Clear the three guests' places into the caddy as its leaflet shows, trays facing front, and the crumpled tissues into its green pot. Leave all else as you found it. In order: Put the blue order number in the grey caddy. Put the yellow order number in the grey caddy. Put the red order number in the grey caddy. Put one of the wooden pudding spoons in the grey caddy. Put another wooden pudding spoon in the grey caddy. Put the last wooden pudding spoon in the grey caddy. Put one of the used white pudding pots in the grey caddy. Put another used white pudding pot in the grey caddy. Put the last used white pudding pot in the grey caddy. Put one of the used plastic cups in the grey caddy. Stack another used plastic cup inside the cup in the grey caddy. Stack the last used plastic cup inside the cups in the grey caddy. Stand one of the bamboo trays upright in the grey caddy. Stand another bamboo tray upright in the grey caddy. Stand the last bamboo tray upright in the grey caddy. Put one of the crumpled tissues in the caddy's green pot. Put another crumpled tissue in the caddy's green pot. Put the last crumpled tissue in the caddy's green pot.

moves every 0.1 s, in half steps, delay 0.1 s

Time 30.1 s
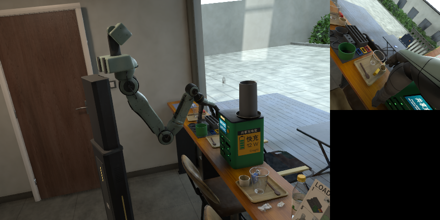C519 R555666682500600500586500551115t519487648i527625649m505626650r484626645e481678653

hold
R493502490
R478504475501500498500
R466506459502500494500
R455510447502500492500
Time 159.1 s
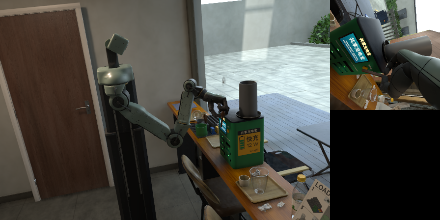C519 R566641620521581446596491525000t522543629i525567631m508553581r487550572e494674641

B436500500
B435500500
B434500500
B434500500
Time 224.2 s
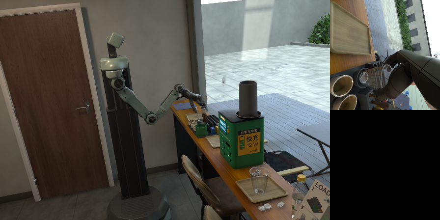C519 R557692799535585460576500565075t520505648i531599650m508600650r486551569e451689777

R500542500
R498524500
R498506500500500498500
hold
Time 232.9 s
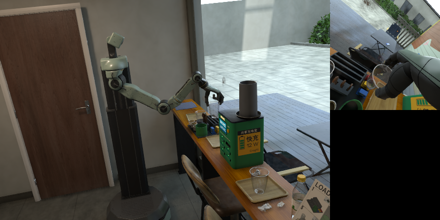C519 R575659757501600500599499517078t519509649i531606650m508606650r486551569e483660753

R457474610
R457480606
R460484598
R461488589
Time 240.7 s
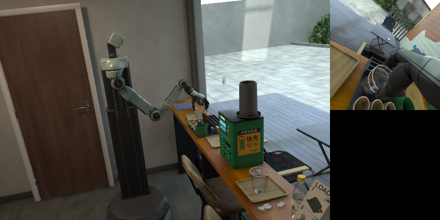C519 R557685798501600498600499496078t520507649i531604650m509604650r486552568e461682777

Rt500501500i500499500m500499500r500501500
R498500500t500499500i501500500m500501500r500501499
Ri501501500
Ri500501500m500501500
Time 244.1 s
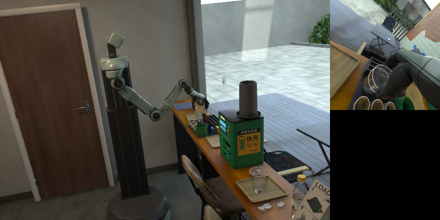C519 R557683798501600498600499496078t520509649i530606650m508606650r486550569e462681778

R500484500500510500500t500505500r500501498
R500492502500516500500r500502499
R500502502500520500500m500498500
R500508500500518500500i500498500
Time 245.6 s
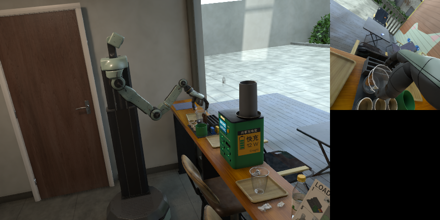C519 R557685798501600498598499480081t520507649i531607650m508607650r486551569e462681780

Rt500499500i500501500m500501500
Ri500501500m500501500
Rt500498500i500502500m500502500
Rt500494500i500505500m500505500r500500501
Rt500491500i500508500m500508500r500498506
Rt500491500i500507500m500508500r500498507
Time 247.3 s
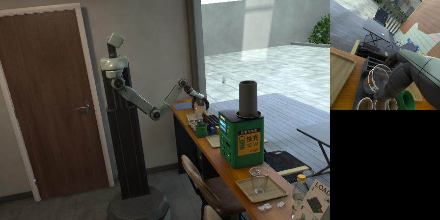C519 R557685798501600498598499480091t520502649i531611650m508612650r486548580e462681780

Rt500505500i500495500m500495500
Rt500505500i500495500m500495500
Rt500505500i500495500m500495500
Rt500499500i500500501m501500500
Rt500504500i500498500m500499500
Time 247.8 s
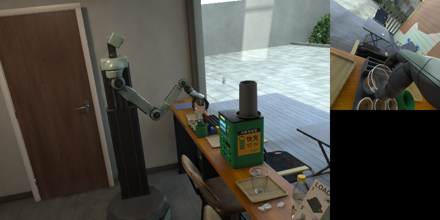C519 R557685798501600498598499480082t519505649i531607650m508607650r486548580e462681780

Rt500508500i500496500m500498499r500501497
Rt501512501i500494500m500495500r500500496
hold
Rt501511500i499493500m500494500r500500497
Rr500500497
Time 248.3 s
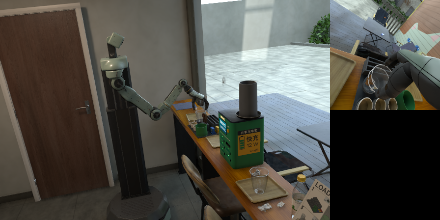C519 R557685798501600498598499480079t520508649i531606650m508606650r486548576e462681780

Rr500500497
Rr500501497
R500498500t500509500i500495500r500501497
R500490500t500508500m500496500r500501497
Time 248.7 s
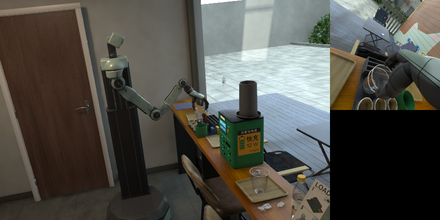C519 R557685798501600498598499480077t520509649i531605650m508605650r486549571e462681780

R500484500t500507500i500496500m500497500r500501497
hold
R498496500t500506500r500501498
Rr500501499
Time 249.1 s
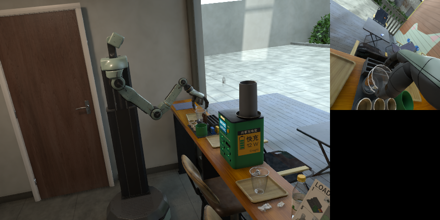C519 R557683798501600498598499480077t520508649i531605650m508605650r486550568e463680780

hold
Ri500497500
hold
Rr500500501
Rt500506500
hold
R500500500
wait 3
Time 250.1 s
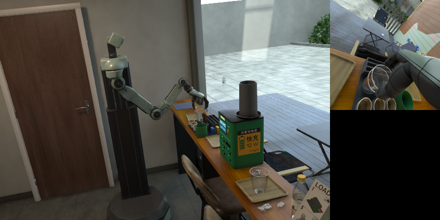C519 R557683798501600498598499480078t520508649i531605650m508605650r486551569e463680780

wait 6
R498508498
R498516496
R500516496
R500510498
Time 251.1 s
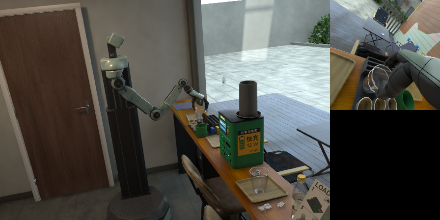C519 R557685797501600498598499480078t520508649i531605650m508605650r486551569e461681780

R498510500
R500510500
hold
hold
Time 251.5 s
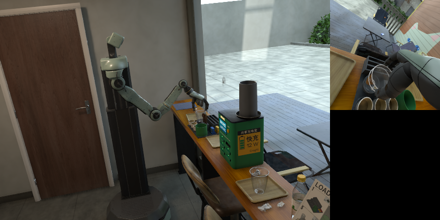C519 R557687797501600498598499480078t520508649i531605650m508605650r486551569e461682779

hold
Rt501505500i500497500m500498499
Rt500502500i500499500m500499500
Rt500499500i500501500m500501500
hold
Rt500499500i500501500m500501500
Rt500499500i500501500m500501500
Rt500497500i500503500m500503500
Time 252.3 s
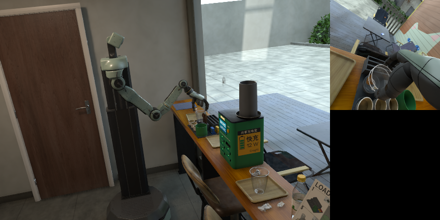C519 R557687797501600498598499480083t520505649i531607650m508607650r486551569e461682779

Rt500493500i500506500m500506500r500499503
Rt500491500i500508500m500509500r500499506
Rt500492500i499507500r500498508
Rt500496500m500504500r500499506
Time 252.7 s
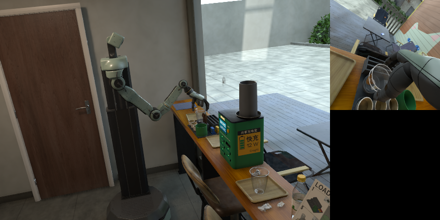C519 R557687797501600498598499480101t519496649i531616650m508616650r486549576e461682779

Rr500499505
hold
hold
R498478500
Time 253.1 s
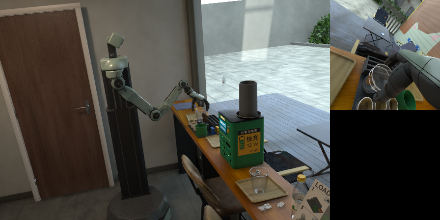C519 R557687797501600498598499480102t519495649i530617650m508616650r486549579e461682779

R498458498t500499500i500501500m500502500
R494448479t500498500i500502500
R486450456500498500500m500502500
R479466428500496500500
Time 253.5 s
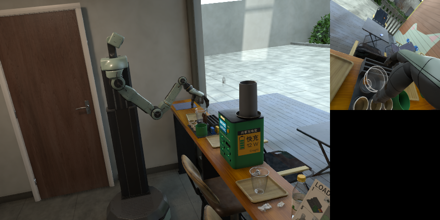C519 R555676791502600498598498482106t519493649i530619650m508618650r486549579e464679778

R473484405500494500500
R469496390502494500500
R465500384502494500500
R466502382500494500500
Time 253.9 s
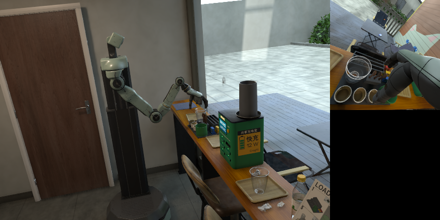C519 R548675766502600499599497486106t519493649i530619650m508618650r486549579e461684765

R468500382500494500500
R465502384502494502500
R467502384500494502500
R468502382500494500500
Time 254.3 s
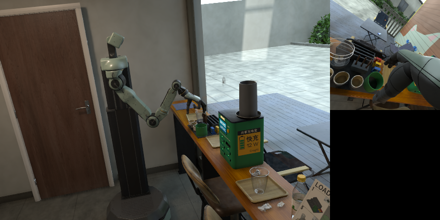C519 R541675743502600499600497491106t519493649i530619650m508618650r486549579e457686750

R467500384500494500500
R471500391500494500500
R474500401500496500500
R476500415500496500500
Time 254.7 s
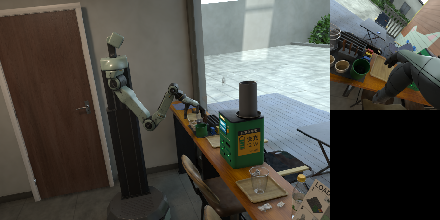C519 R534675717503600500600497496106t519493649i530619650m508618650r486549579e454686736

R481500428
R484500442500498500500
R488500455500498500500
R494500475
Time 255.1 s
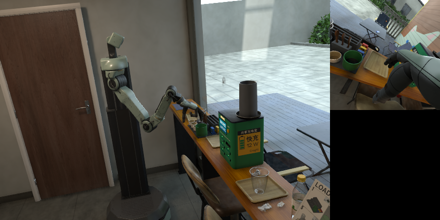C519 R531675705503600501600497498106t519493649i530619650m508618650r486549579e451685728

hold
hold
hold
R498500500
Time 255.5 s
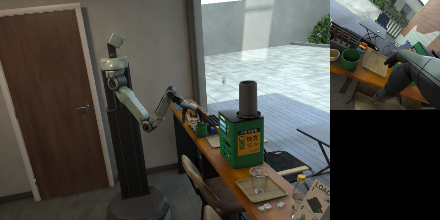C519 R531675705503600500600497498106t519493649i530619650m508618650r486549579e451685728

hold
R498500498
hold
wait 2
B503500500
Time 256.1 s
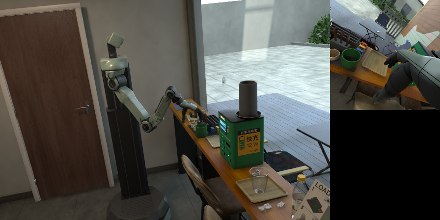C519 R531675704503600500600497498106t519493649i530619650m508618650r486549579e451685728

B509500500
B516500500
B523500500
B529500501
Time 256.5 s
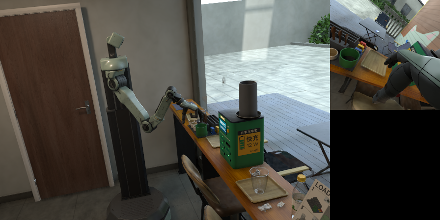C519 R532675698503600500600497498106t519493649i530619650m508618650r486549579e452685721

B535500501
B540500501
B545500501
B550500501
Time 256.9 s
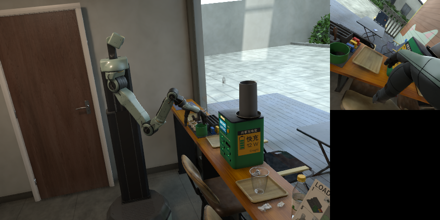C519 R535675681503600500600497498106t519493649i530619650m508618650r486549579e456685704

B554500501
B557500501
B559500501
B561500501
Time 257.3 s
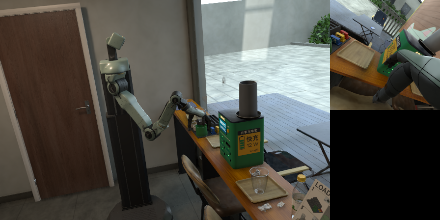C519 R540675656503600500600497498106t519493649i530619650m508618650r486549579e460685680

B562500501
B563500501
B563500501
B562500501
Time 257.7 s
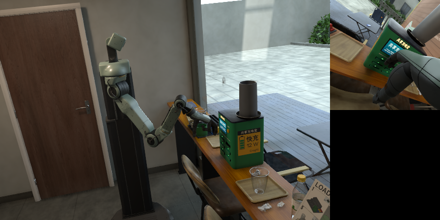C519 R545675629503600501600497498106t519493649i530619650m508618650r486549579e465685652

B560500501
B557500501
B555500501
B551500501
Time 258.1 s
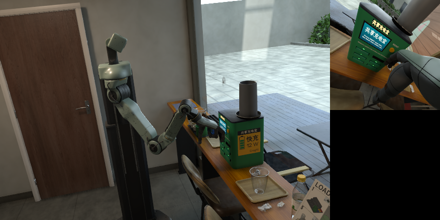C519 R550675604503600501600497499106t519493649i530619650m508618650r486549579e470685627

B546500500
B542500500
B537500501
B531500501
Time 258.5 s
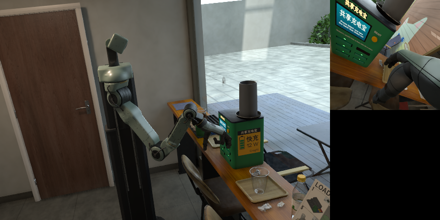C519 R554675585503600501600497499106t519493649i530619650m508618650r486549579e474685608

B525500500
B518500500
B512500500
hold
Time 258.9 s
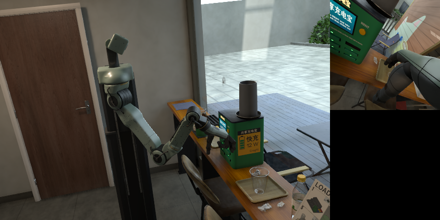C519 R555676577503600501600497499106t519493649i530619650m508618650r486549579e475685600

hold
hold
hold
hold
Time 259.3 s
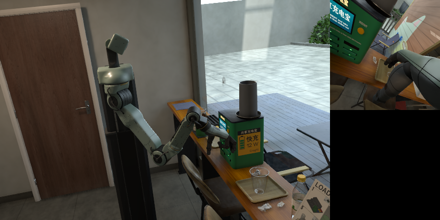C519 R555675577503600500600497499106t519493649i530619650m508618650r486549579e475685600

R515502488500498500500
R531502475500496500500
R544502467500494502500
R553504462500494502500
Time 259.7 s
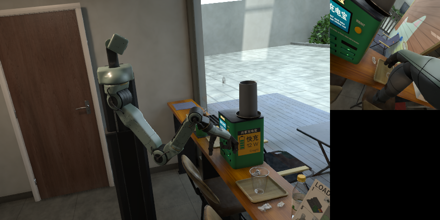C519 R560676574503600501600497501106t519493649i530619650m508618650r486549579e479681597

R564504453500492500500
R570504448498492500500
R573504444498492500500
R573506444498490498500
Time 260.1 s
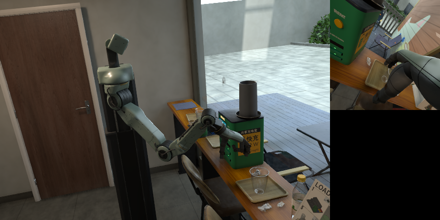C519 R574677563500600501600500507106t519493649i530619650m508619650r486549579e488670590

R568504447498492498500
R562502453498494498500
R557502456498492498500
R551514461498494498500
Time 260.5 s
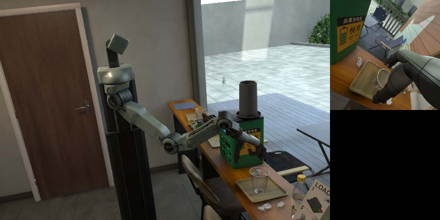C519 R591678551499600501599501515106t519493649i530619650m508619650r486549579e496656583

R542528469498496498500
R524538481
R511536493
R502522500498500498500
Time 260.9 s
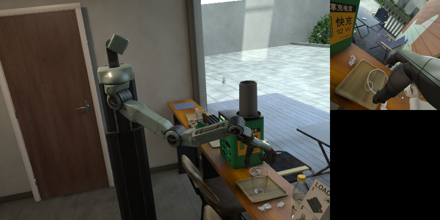C519 R597685546499600501599500517106t519493649i530619650m508619650r486549579e498650581

hold
hold
hold
R500500498
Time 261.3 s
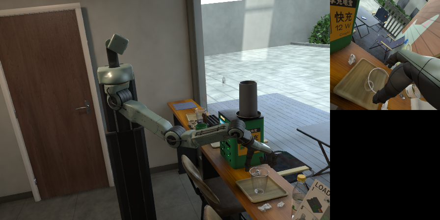C519 R597686546500600500598500517106t519493649i530619650m508619650r486549579e498650581

hold
R500506500
R498518500
R498528502
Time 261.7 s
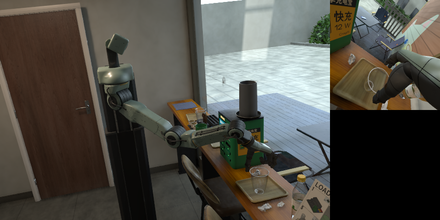C519 R597688546500600500598500517106t519493649i530619650m508619650r486549579e498651581

R500528500
R500524500
R498518500
R498512502
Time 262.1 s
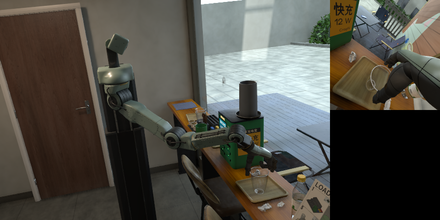C519 R597693546500600500599500517106t519493649i530619650m508619650r486549579e497653582

hold
R500500500
hold
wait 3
R502498500
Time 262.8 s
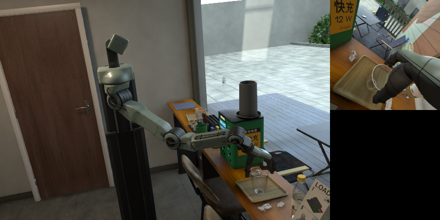C519 R597694546500600500599500517106t519493649i530619650m508619650r486549579e497653582

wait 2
Rt500501500i500499500
Rt500504500i500495500m500496500
Rt500505500i500494500m500495500
Rt500505500i500494500m500495500
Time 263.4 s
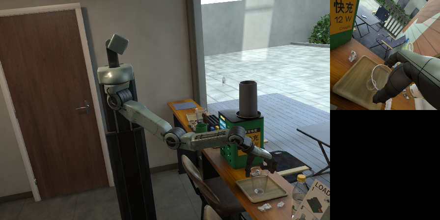C519 R597694546500600500599500517099t520497649i530614650m508615650r486549579e497653582

Rt500505500i500494500m500495500
Rt500505500i500494500m500495500
Rt500505500i500494500m500495500
Rt500505500i500494500m500495500
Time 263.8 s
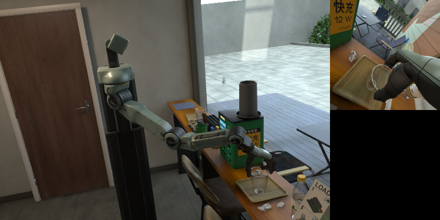C519 R597694546500600500599500517086t520503649i530607650m508609650r486549579e497653582

Rt500504500i500494500m500495500
Rt500499500i500499500m500495500
Rt500499500m500495500
Rm500495500
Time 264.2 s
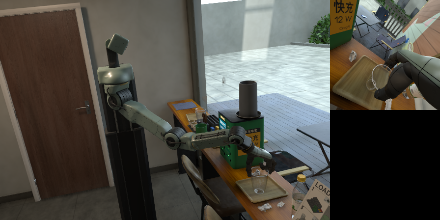C519 R597694546500600500599500517082t519503649i530605650m508604650r486549579e497653582

Rt500505500i500497500m500500499
Rt500510500i500495500m500499499r500500498
Rt500514500i500494500m500497499r500500496
Rt500511501
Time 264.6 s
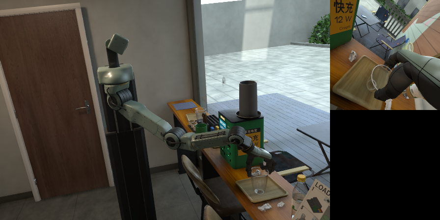C519 R597694546500600500599500517079t519505648i531604650m508604649r486549578e497653582

Rt501511500i500492500m500493500r500500497
Rr500500497
Rr500500497
Rr500501497
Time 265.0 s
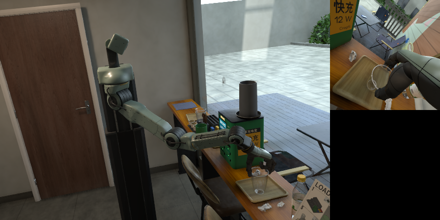C519 R597694546500600500599500517076t520506648i531602650m508602650r486549573e497653582

R500490500i499495500m500496499r500501497
R500476500t500509500r500501497
R500462500t500508500r500501497
R498452502i500496500m500497500
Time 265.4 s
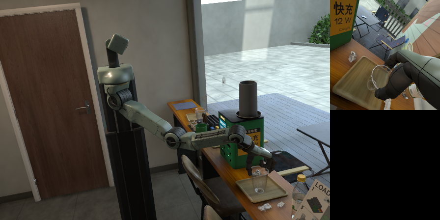C519 R597690546500600500599500517076t520507648i530602650m508602649r486550570e498651581

R485452510500498500500r500501498
R463462522t500507500r500501499
R446478532500498502500r500501500
R433492539500496502500
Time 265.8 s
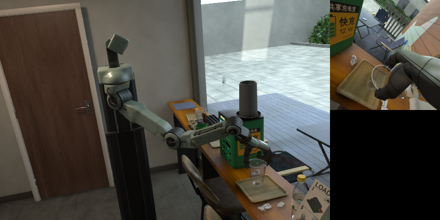C519 R590681550500600499598500518077t519506648i531602650m509602650r486551568e495658583

R425502544r500500501
R420508549502496502500
R417508555m500497500
R419508555504496502500
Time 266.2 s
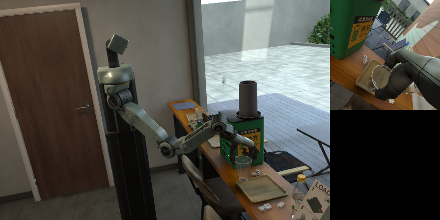C519 R575681560501600499598499521077t519506648i531602650m509602650r486551569e484673589

R427508554502496502500
R438508549502496504500
R447506542
R458506533502496502500
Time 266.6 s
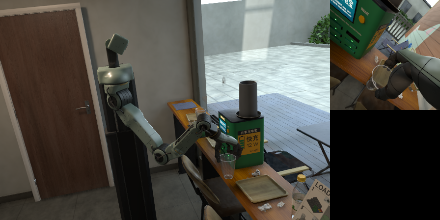C519 R560682571501600499597499523077t519506648i531602650m509602650r486551569e476683595

R471504525
R485502512
hold
hold
